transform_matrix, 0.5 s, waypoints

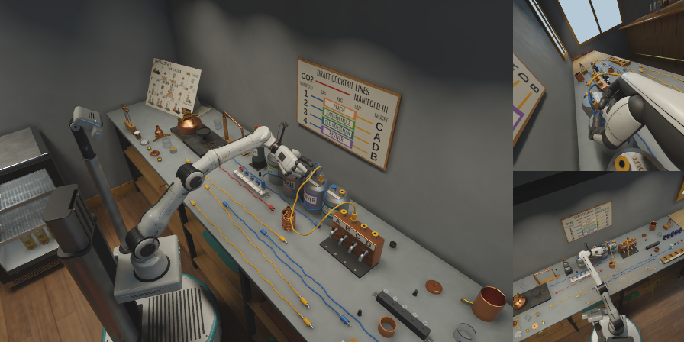R 888 106 1022, 83 -20 -52, -21 -98 4, 5, tips 25 47 152, 25 86 154, 9 61 104, -14 57 92, -30 56 83. Base. Camera 394 -1117 2029, 14 78 -61, 97 -22 -6
matrix: 0.516 -0.210 0.830 0.888 -0.073 -0.977 -0.202 0.106 0.853 0.043 -0.519 1.022; gripper: 0.005; thumb: 0.025 0.047 0.152; index: 0.025 0.086 0.154; middle: 0.009 0.061 0.104; ring: -0.014 0.057 0.092; little: -0.030 0.056 0.083
base: 0.000 0.000 0.000

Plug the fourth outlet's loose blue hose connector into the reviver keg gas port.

matrix: 0.505 -0.211 0.837 0.899 -0.071 -0.977 -0.203 0.103 0.860 0.043 -0.508 1.009; gripper: 0.013; thumb: 0.025 0.042 0.154; index: 0.025 0.091 0.157; middle: 0.009 0.061 0.106; ring: -0.014 0.057 0.094; little: -0.029 0.055 0.084
